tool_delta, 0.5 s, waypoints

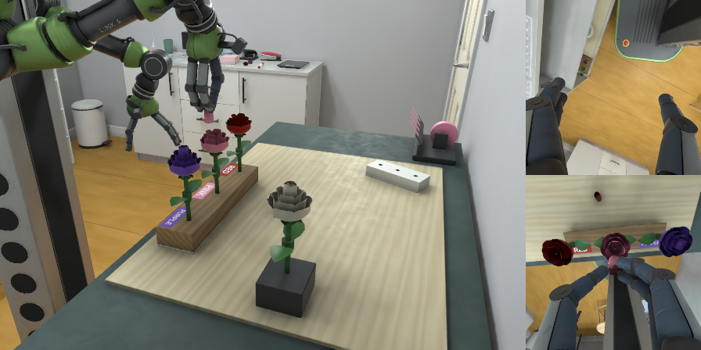R -107 219 812, 0 100 0, -35 0 -94, 11, tips 0 -16 145, 12 13 146, -12 13 146. L -326 439 1172, 15 99 0, -99 15 1, 126, tips 0 75 145, 12 -74 147, -12 -74 147. Base. Camera 1308, 0 42 91, 100 0 0

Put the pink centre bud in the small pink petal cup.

R502503503499500500496t500502499i500498499m500498499 L500500500 B500500500
